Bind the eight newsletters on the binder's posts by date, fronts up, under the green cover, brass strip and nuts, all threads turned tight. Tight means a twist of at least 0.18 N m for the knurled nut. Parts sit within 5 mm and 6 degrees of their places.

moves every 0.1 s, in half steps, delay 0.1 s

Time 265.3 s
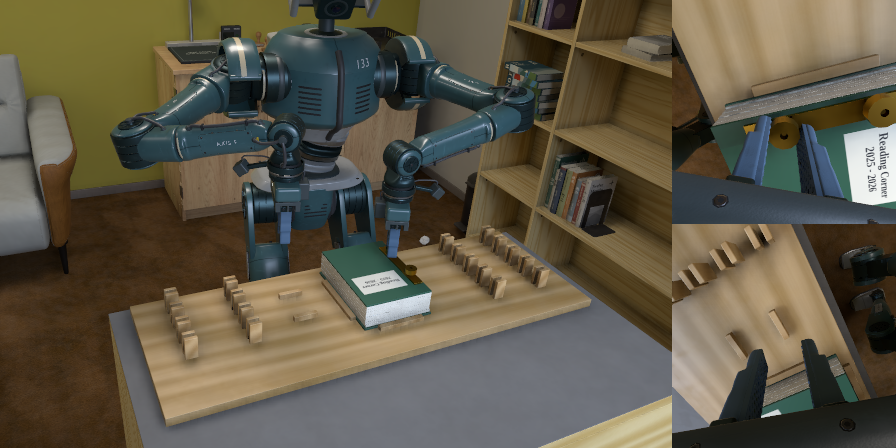C529 R482661520498600498483501598032e411621535 L540678541501600500476500403024e603607578

L500500500502608500500
L500500500502608500500
L500500500502610500500
L500500500502610500500
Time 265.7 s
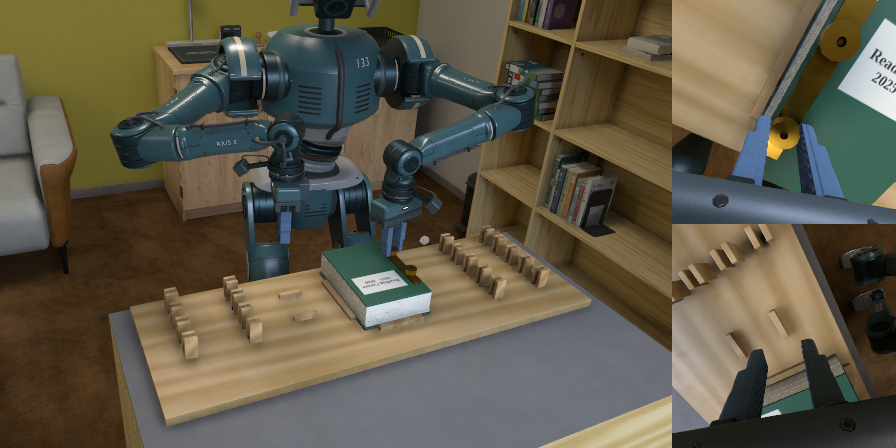C529 R482661520498600498483501598032e411621535 L540678541501600500418500443024e603606578

L500500500502610500500
L500500500502608498500e495492497
L500500500502610498500
L500500500502610498500
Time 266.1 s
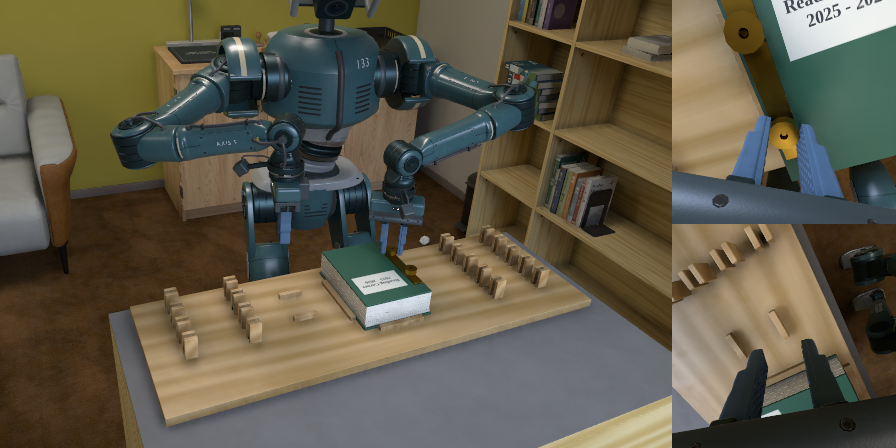C529 R482662520498600498483501598032e411621535 L540678541501600500405500533024e603605578

L500500500500602500500
L500500500500564500500
hold
hold
